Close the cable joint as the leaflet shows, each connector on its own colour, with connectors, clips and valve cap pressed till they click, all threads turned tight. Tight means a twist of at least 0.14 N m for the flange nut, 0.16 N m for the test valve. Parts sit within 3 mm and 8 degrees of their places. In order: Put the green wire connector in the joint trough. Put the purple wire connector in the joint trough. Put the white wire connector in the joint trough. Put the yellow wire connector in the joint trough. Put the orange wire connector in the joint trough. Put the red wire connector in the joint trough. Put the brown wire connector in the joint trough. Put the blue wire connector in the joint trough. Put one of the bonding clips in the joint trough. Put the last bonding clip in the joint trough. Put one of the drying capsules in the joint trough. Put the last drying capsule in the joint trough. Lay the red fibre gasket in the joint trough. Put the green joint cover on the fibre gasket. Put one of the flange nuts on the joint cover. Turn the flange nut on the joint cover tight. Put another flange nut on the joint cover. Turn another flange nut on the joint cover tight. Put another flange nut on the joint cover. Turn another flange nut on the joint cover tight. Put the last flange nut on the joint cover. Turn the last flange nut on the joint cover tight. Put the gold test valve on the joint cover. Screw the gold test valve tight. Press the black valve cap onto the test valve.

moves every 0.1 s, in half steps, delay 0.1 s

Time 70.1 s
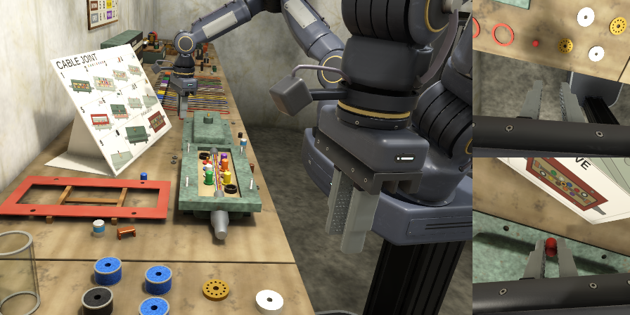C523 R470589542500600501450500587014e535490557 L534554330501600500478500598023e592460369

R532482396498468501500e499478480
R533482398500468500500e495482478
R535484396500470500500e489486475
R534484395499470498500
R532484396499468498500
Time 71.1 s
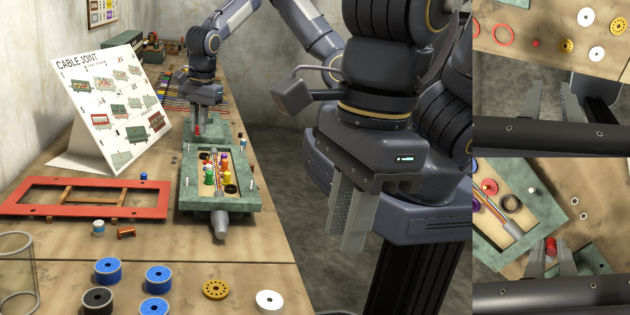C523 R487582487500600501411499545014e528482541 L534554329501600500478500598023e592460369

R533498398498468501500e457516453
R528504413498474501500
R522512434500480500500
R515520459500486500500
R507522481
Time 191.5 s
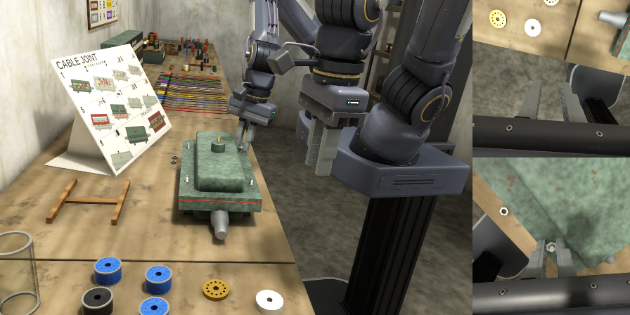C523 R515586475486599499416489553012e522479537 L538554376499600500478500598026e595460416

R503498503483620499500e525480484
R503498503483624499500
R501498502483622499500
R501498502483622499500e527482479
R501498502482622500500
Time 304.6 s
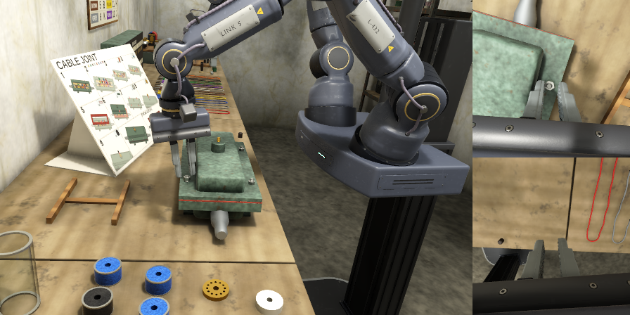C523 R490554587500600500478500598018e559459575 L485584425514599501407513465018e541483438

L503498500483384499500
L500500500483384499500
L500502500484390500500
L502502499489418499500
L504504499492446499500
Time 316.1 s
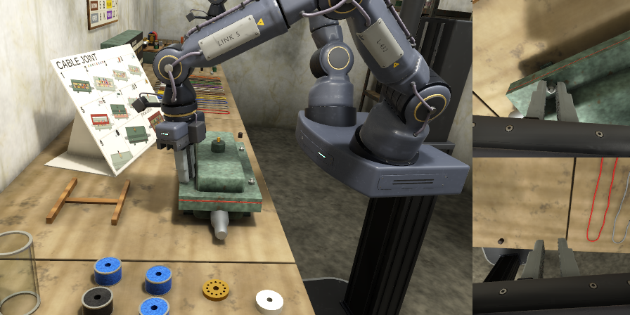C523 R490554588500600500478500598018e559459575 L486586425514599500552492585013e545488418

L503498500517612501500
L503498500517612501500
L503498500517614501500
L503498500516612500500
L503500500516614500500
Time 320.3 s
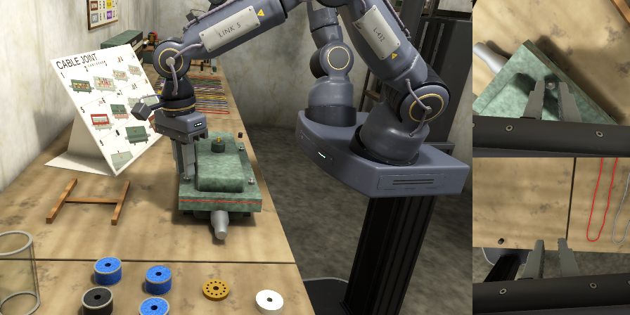C523 R490554588500600500478500598018e559459575 L485584425514599501424510564017e543484429

L502498499483384499500
L500500500483386499500
L503500500483386499500
L504500499484386500500
L503498500484382500500
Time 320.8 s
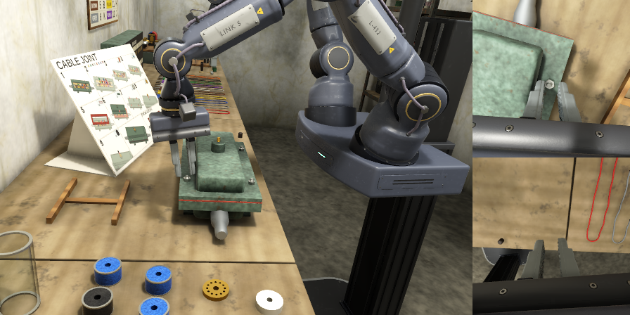C523 R490554588500600500478500598018e559459575 L485584425514599501407514466017e541483437

L501500502483384499500
L500502503485390497500
L500504500489416499500
L503508497493446501500
L506512498496474501500
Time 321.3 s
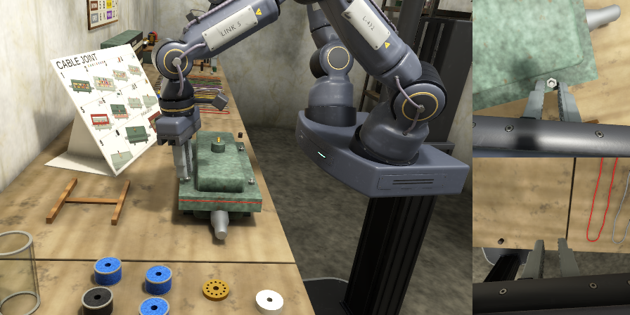C523 R490554588500600500478500598018e559459575 L484584425514599501477505403017e539484446

L506512498
L506506498
L507502499500502500492
hold
L504498499
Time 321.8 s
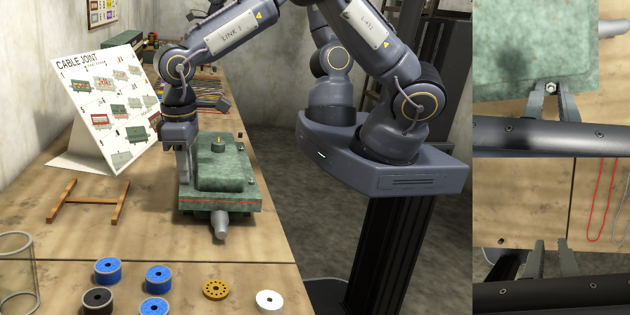C523 R490554588500600500478500598018e559459575 L485587425514599501488503401017e539485447

hold
hold
hold
hold
L503498500507548499500
L503498500514598501500
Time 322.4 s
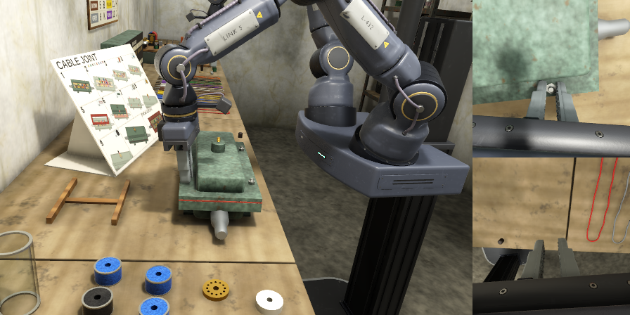C523 R490554588500600500478500598018e559459575 L485587425514599501485503401012e539485447

L503498500517622501500
L504498499518622500500
L504498499518622500500
L504498499520622502500
L503498500518622500500
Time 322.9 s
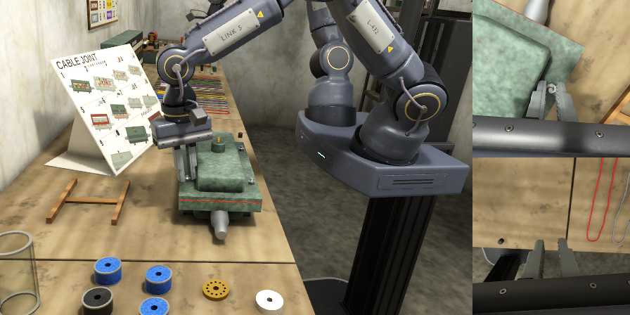C523 R490554588500600500478500598018e559459575 L485586425513599501406513468013e541484438

L502498499518622500500
L502498499518620500500
L502498499517622501500
L502498499517622501500
L502500499517620501500e506512461
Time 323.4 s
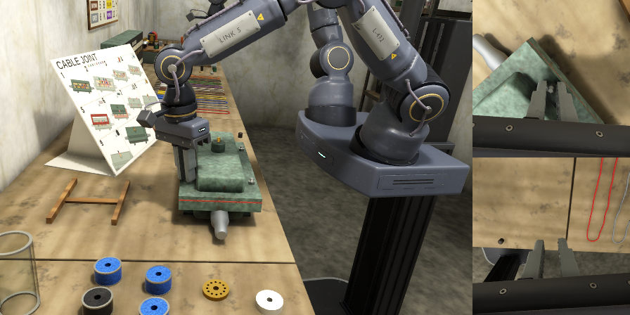C523 R490553587500600500478500598018e559459575 L485586425514599501430509571012e543485428

L502500499517622501500
L502500499518622503500
L503498500518622503500
L503498500517622501500
L503498500517620501500
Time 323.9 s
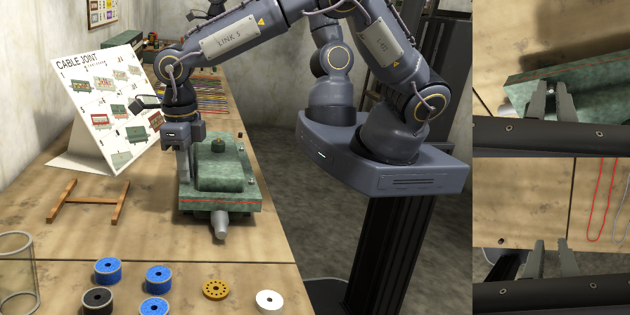C523 R490554587500600500478500598018e559459575 L485586425514599501534495594013e545488419

L503498500518620500500
L503498500518622500500
L503498500517622501494
L503498500517622501494
L503500500517620501494
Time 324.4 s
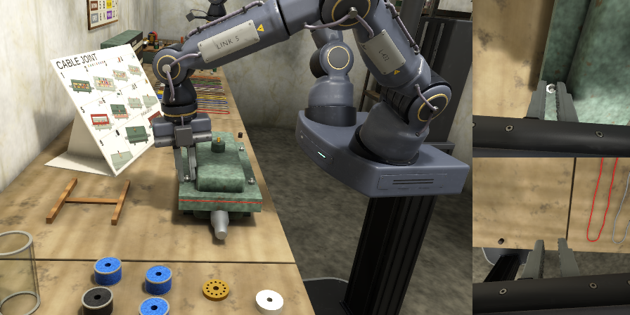C523 R490553587500600500478500598018e559459575 L485586425514599501599486511012e546491412

L503500500518620500500
L503500500518620500500e502528472
L503500500517624501500
L503500500517620501500
L503500500515604503500
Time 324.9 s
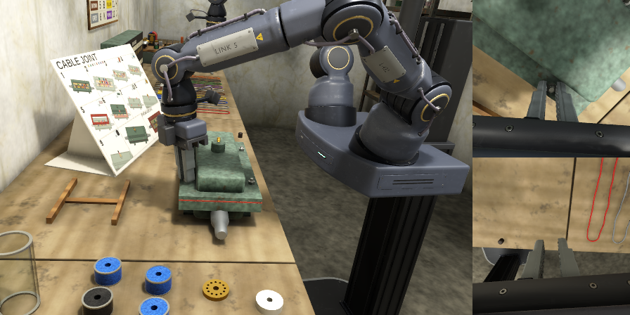C523 R490554587500600500478500598018e559459575 L485586425514599500554493416012e547497405

L503500500514582501500
L503500500510562499500
L503500500507548499500
L503500500504528502500
L503500500503512500500
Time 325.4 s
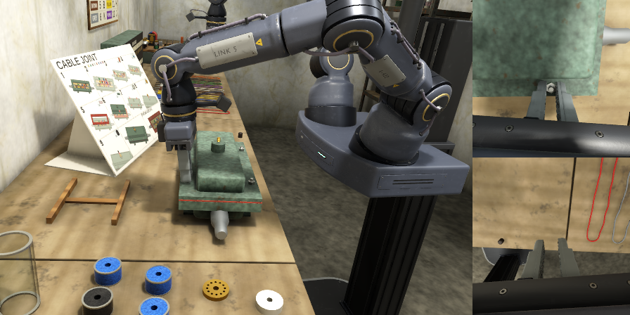C523 R490553587500600500478500598018e559459575 L485586425514599501496502400012e547500402

hold
L503500500500502500500
hold
hold
L502500499500498500510
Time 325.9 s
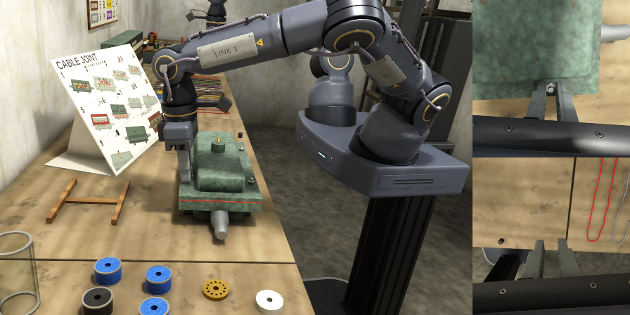C523 R490554587500600500478500598018e559459575 L485586425514599501494502400012e547500402

L499500498500496500506
L499500498500496500500
hold
hold
hold
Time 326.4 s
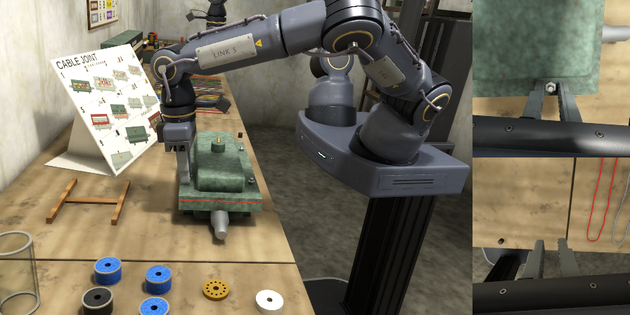C523 R490554587500600500478500598018e559459575 L485587425514599501497502400018e547500402

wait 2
R489498499500492500500 L503482500
R472502498500482500519 L503464500
R451518498500470500500 L506448498500494500500
R434534496500460500500 L512446492502482499500
R420548495500450500500 L526446478500454497500e534470487
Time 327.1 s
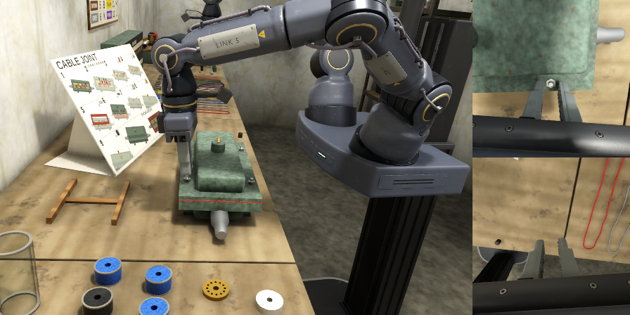C523 R484555587500600500466500594023e553461574 L485581425514599501498502400018e549497402

R414554495500448503500 L541452465500428497500e548464480
R414558495500448503500 L551458459500412497500e558458479
R414558495500448500500 L556460455499404496500
R411562495500446500500 L558462451498398494500
R414560495500448503500 L556466452498398494500
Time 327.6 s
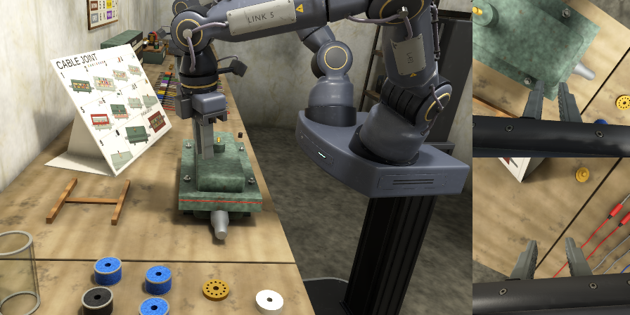C523 R461569586501600500427501569037e530475574 L496568416512599510559501419018e563486398

R417564495500450503500 L556468449498396494500
R424564497501454502500 L555470450498398494500
R435566498501460502500 L556472449498396494500
R448562497500468503500 L558472448495396494500
R470546499500482503500 L556472449493398492500
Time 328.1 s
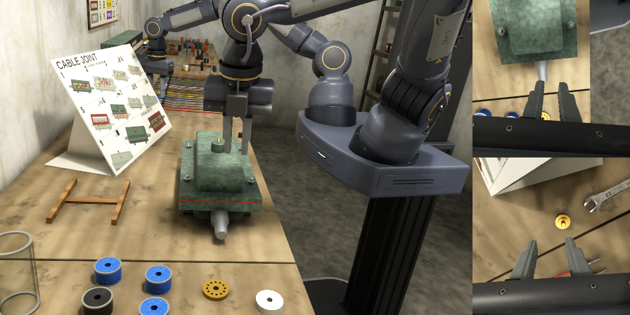C523 R440587584501600500405501532037e512499574 L510560403504599516600496500018e581474400

R487532500501492502500 L557474446493398492500
R497516500 L558476445493396492500
L557478446491396492500
L557480446491398492500
L558484445491396492500
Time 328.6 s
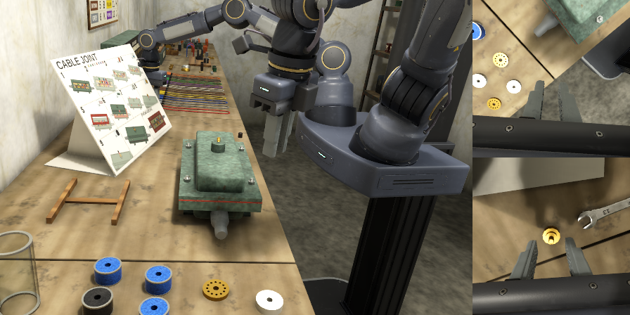C523 R436595584500600500403500523037e508507574 L524554389498599510558493581018e594464408

L556490449491404492500
L549498458491418492500
L533508471493446495500
L520514483496468498500
L511510491499486498500
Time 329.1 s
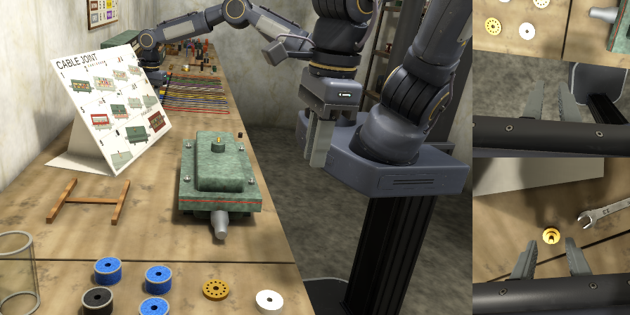C523 R436595584500600500403500524037e508507574 L537552377499600501484499599018e599461412

hold
hold
L501500502500500500500
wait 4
R501498502
R503498503
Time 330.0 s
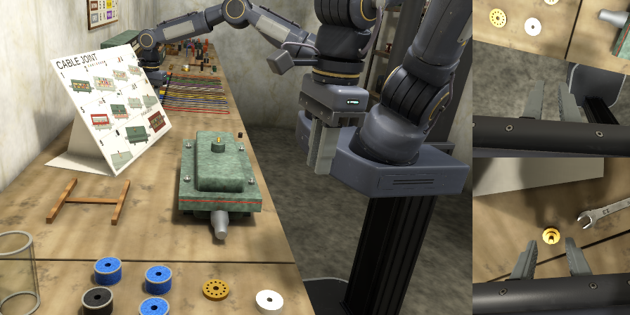C523 R436595584500600500403500524037e508507574 L538554376500600500478500598018e599461412

hold
R501498502
hold
hold
R503512500
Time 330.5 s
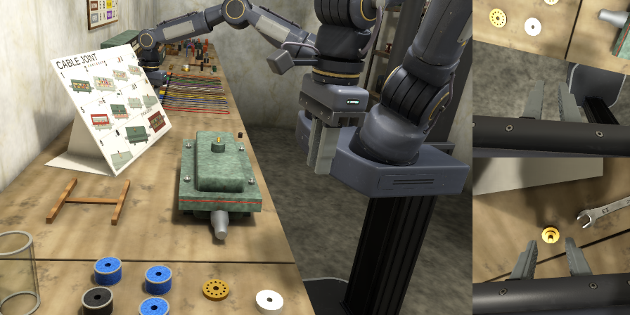C523 R436595584500600500403500524037e508507574 L538554376500600500478500598018e599461412

R504526499
R504536499
R502536499
R500532500
R500522500
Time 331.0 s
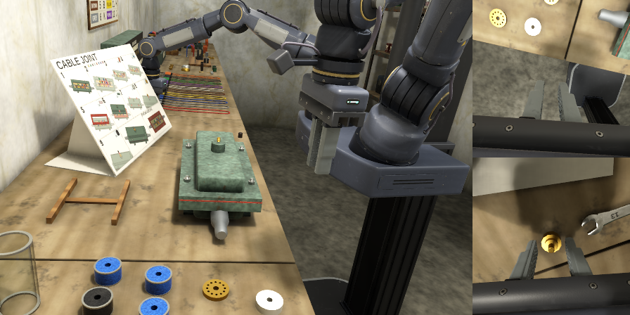C523 R436602584500600500403500524037e507511574 L538554376500600500478500598018e599461412

R503510500
hold
hold
R502498499500500500478
hold
hold
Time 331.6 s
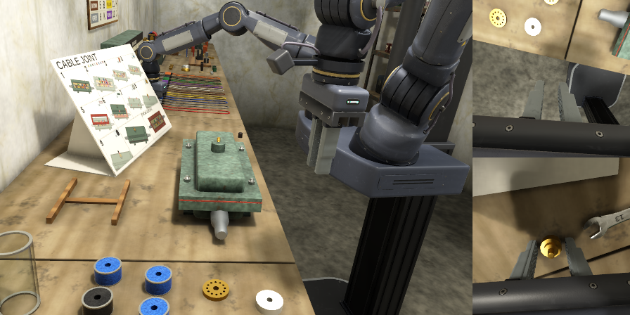C523 R436604584500600500403500524037e506513574 L538554376500600500478500598018e599461412

hold
hold
hold
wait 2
R503480500
R503458500
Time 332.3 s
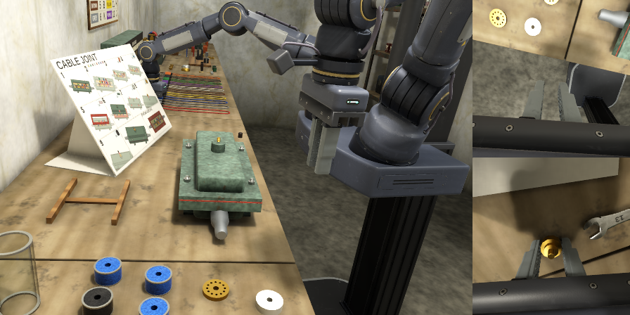C523 R436604584500600500403500524027e506513574 L538554376500600500478500598018e599461412

R502428499
R503406497
R505388493500496500500
R508386491500494500500
R510386484500490500500
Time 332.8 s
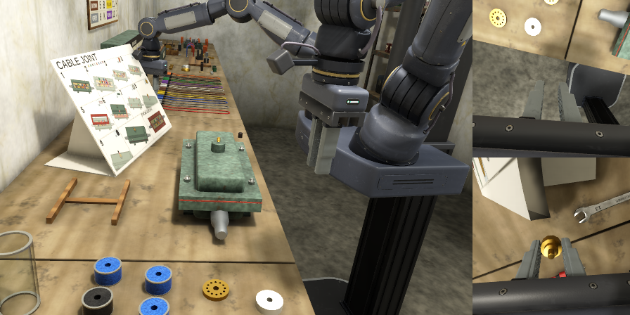C523 R436582583500600500402500522027e510502573 L538554376500600500478500598018e599461412

R513388478499486498500
R518396466499480498500
R525404452500472500500
R533434437500462500500
R540458421500454500500
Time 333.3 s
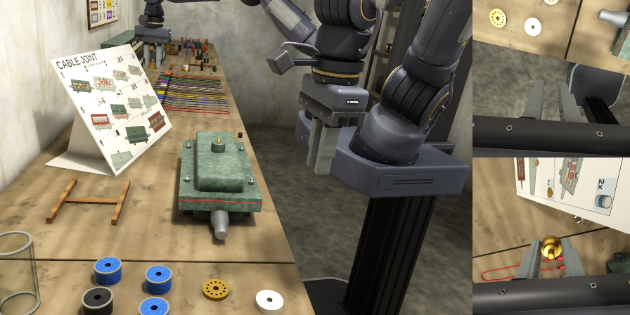C523 R440556574500600500400500504027e517488570 L538554376500600500478500598018e599461412

R545482408500446500500
R549494400500440500500
R550500399499440498500
R552500398499440498500
R550500399500440500500
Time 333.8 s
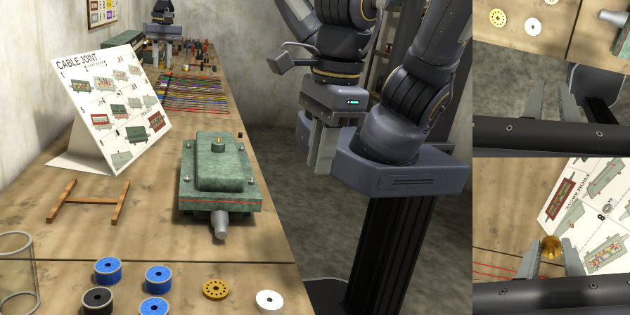C523 R452553550500600500411500454027e526476566 L538554376500600500478500598018e599461412

R550500399498440501500
R552500398499438498500
R552500400499440498500
R550500399500440500500
R550500399498440501500
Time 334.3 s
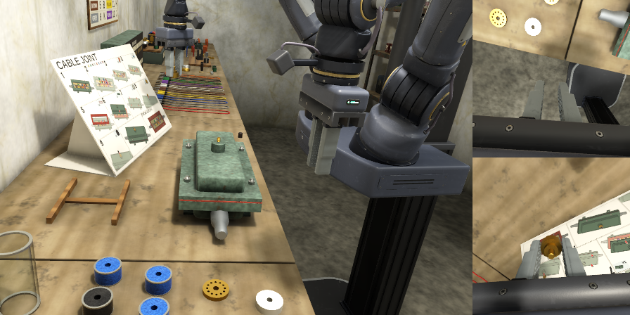C523 R466553522500600500449500414027e530472561 L538554376500600500478500598018e599461412

R549500397500438500500
R550500399500438500500
R552502398499438498500
R552502400499440498500
R550504402500442500500
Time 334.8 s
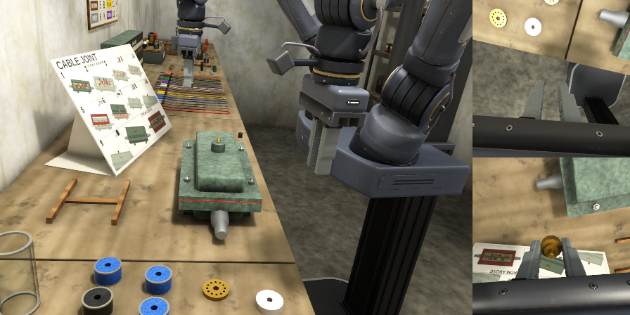C523 R479554495500600500504500400027e529472552 L538554376500600500478500598018e599461412

R550504399498440501500
R550504399497440500500
R550506399499440498500
R549510400500440500500
R547512404498442501500
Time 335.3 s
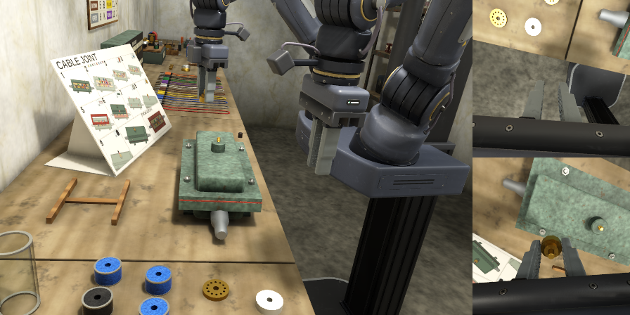C523 R492556468501600501556500417027e525476538 L538554376500600500478500598018e599461412

R542516417498448501500
R535520433498458501500
R523524459500474500500
R513524481499488498500
R505514496
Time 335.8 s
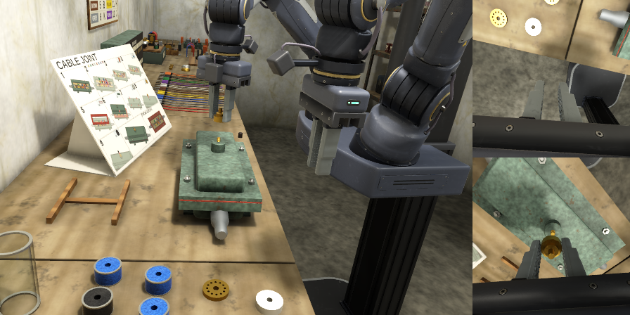C523 R500561450500600501582500443027e523483523 L538554376500600500478500598018e599461412

hold
hold
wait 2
R501500504
hold
R501498504
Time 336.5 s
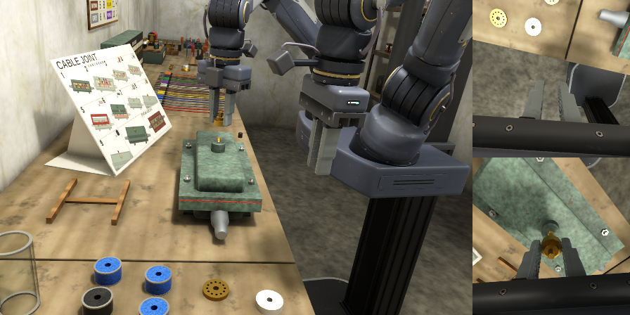C523 R500563450501600500582499443027e522484523 L538554376500600500478500598018e599461412

hold
hold
hold
R501510504500490503500
R501522504500484503500
R503532503500482500500
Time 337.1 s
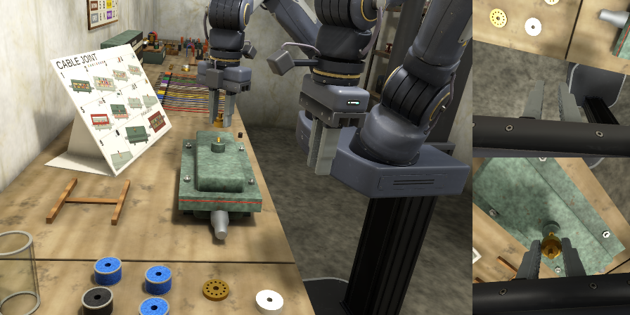C523 R500564450500600500585500447027e522484523 L538554376500600500478500598018e599461412

R501530502500486500500
R503522503
R503512503
R503506503
R501504502
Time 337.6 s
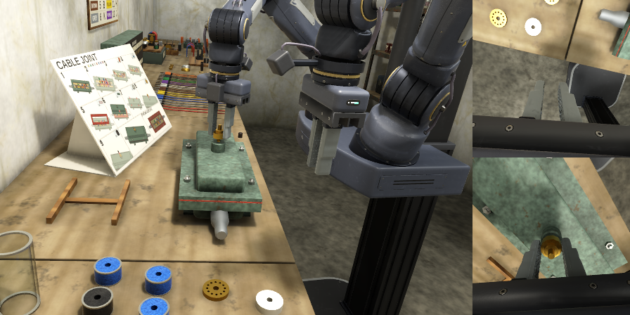C523 R500570450500600500589500454027e521487522 L538554376500600500478500598018e599461412

R500506503
R500506503
hold
hold
R503500503500548500500e512490490
R503500503500596500500
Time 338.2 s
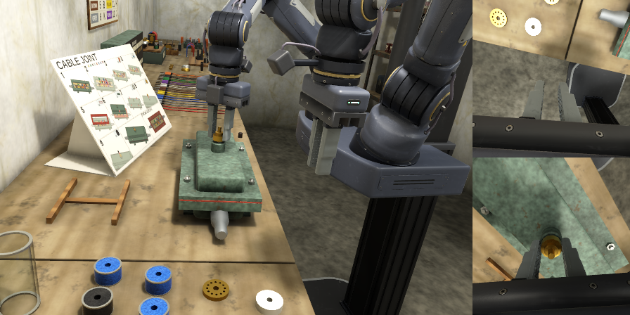C523 R500571450500600500589500454027e520487522 L538554376500600500478500598018e599461412

R503500503500616500500
R501500502500618500505
R501500502500618500500
R501500502500618500500
R501500502500620500500
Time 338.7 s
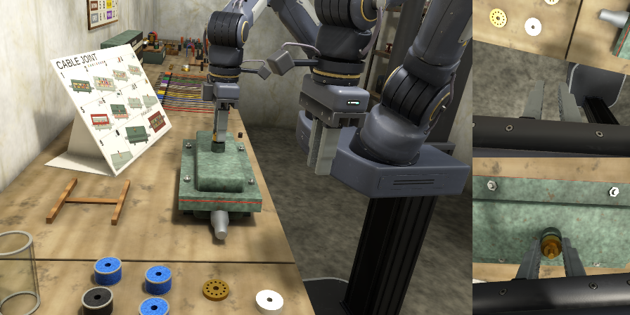C523 R500571450500600500511500401027e526483518 L538554376500600500478500598018e599461412

R501500502500618500500
R501500502500620500500
R501500502500620500500
R501500502500620500500
R501500502500620500500
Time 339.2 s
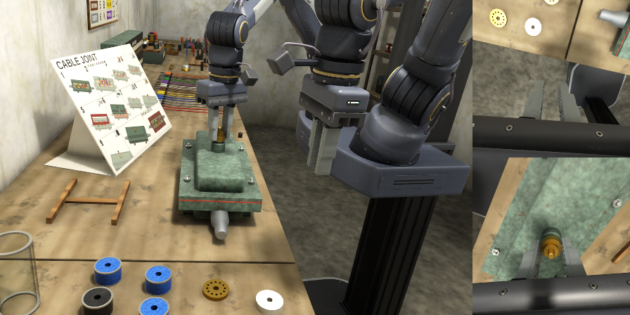C523 R500572450500600500418500443027e533479513 L538554376500600500478500598018e599461412

R501500502500618500500e533494471
R501500502500620500500
R500500500500620500500
R498500501500622500500
R500500503500620500500
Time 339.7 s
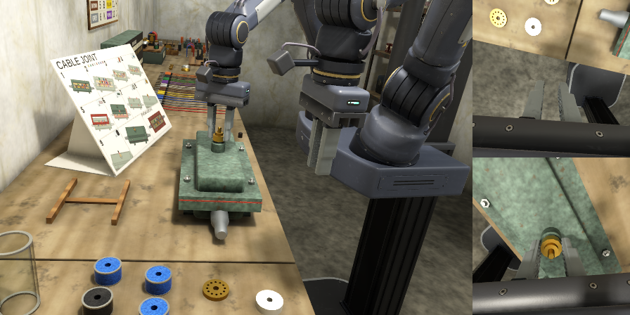C523 R500572450500600500411500546027e541477507 L538554376500600500478500598018e599462412

R500500503500618500500
R500500503500620500500
R500500503500622500500
R500500503500620500500
R500500503501620502500
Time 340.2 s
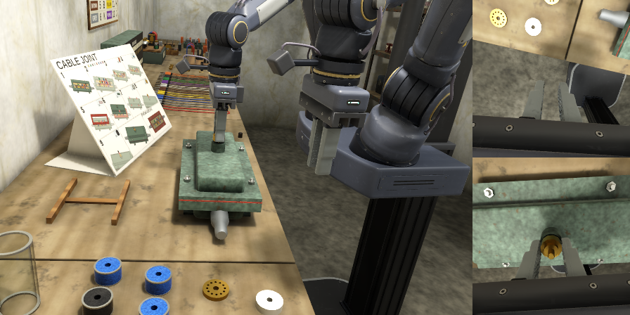C523 R500572450501600500498500600027e548477501 L538554376500600500478500598018e599462412

R500500503501620502500
R500500503500620500500
R500500503500618500500e532514467
R500500503501620502500
R500500503501618502500
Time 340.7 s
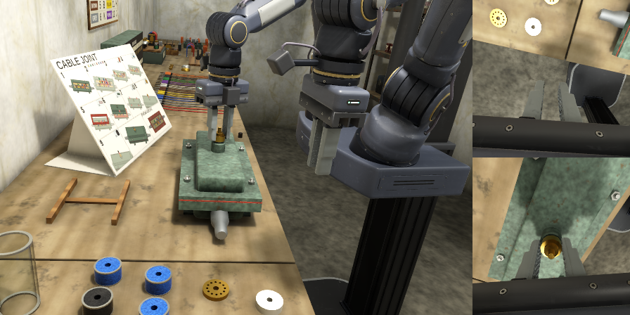C523 R500572450500600500588500547027e556479493 L538554376500600500478500598018e599462412

R500500503500618500500
R501500502500618500500
R501500502501612502510
R501500502500572500506
R501500502500530500500
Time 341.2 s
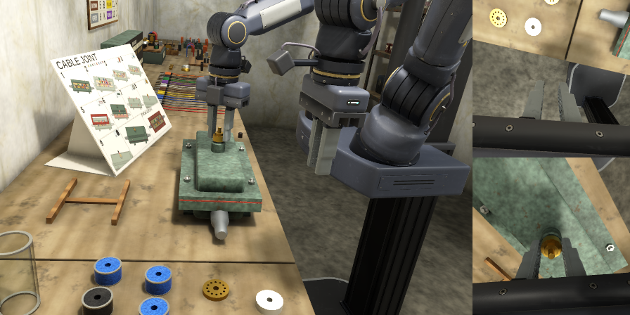C523 R500572450500600500585500447027e563483486 L538554376500600500478500598018e599462412

hold
hold
R500500503
hold
hold
